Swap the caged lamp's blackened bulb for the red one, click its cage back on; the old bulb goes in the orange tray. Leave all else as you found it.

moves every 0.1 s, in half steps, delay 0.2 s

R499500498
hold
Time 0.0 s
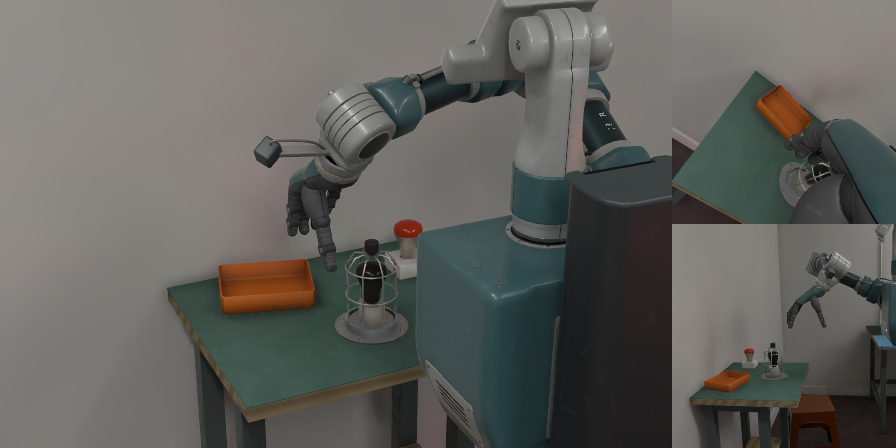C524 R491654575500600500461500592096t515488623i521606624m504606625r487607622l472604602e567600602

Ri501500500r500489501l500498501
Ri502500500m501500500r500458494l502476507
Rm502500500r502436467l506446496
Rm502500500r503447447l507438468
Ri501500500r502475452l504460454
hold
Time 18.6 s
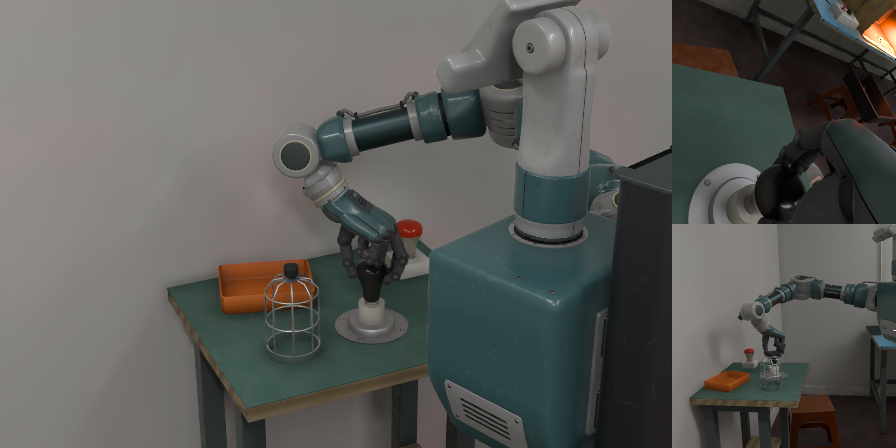C524 R511691628500600500598499478039t516519624i524574625m506573625r490543556l478542550e562623621

R503494501
hold
hold
R500494500500502500500t501516497i499492499m500492498
R500494500500504500500t500503500i500499500m500499500
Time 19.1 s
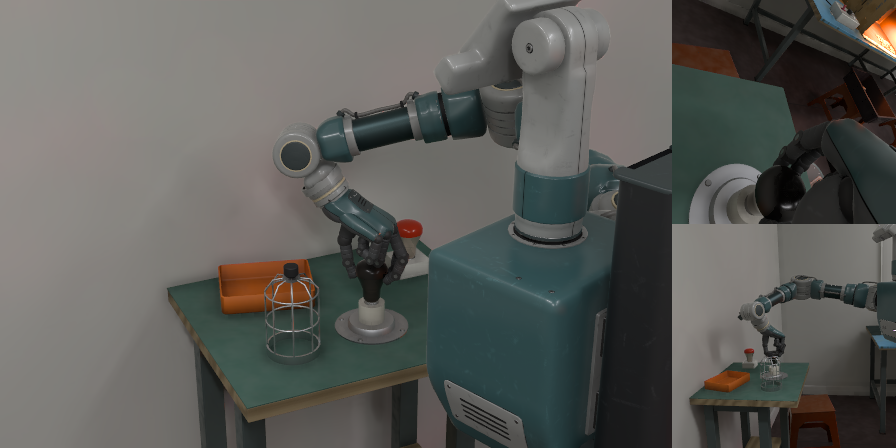C524 R511691628500600500598500478039t515519624i524574625m506574625r490543556l478542550e562623622

R500494500501506502500t500499500i500501500m500501500
R500496500501512502500t501499500i500501500m500501500
R502496499500528500500t501499500i500502500m500501500e497500499
R502496499502550499500t501498500i500502500m500502500
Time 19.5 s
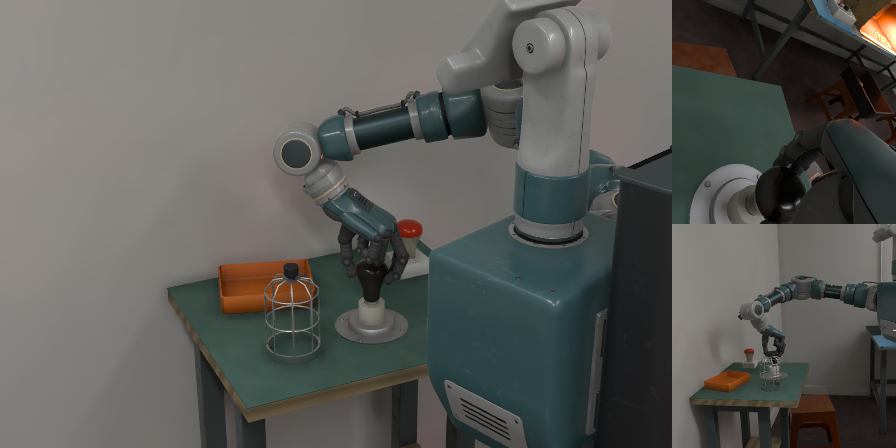C524 R511691629500600500597500475043t514517624i524576626m506576626r490543556l478542550e562623622

R501496497502576499500t502493500i500507500m500507500r500498502l500499502
R501500497500596500500t501492500i500508500m500510499r500499503l500499503e527514508
R502502499498606501500t500494500i500505500m500506499r500498507l501498506
R501500497500608500500t500498500r500500505l501499503
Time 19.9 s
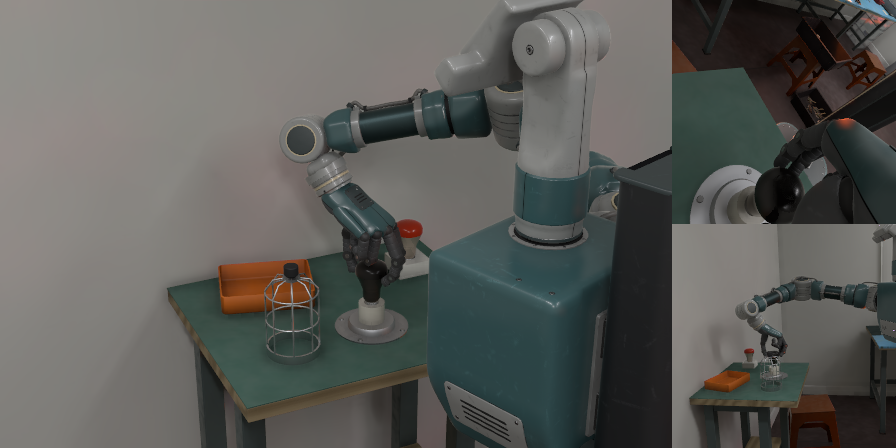C524 R511691629500600500577500436052t515513625i524580626m506580626r490542557l478541551e564624622

R501498497500608500500r500499503e572508509
R501498497501608502500r500500502l500500502
R501498497501608502500r500500502e590498501
R502498496499606503500r500500502
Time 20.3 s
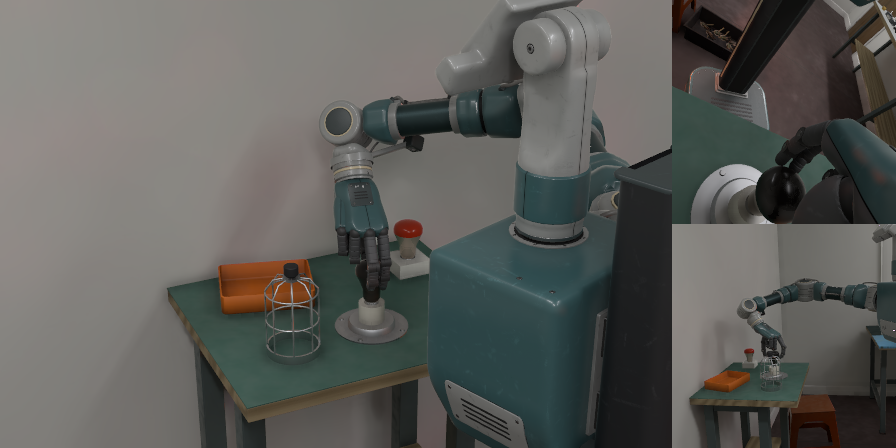C524 R511691629501600500508500400060t515509624i524584626m506585625r490541562l479540555e576626624

R501498497501606502500r500500502l500500502e599496488
R501500497501608502500e592490483
R499500496501604502500r500499501
R501498494501598502500r500499501e569482477
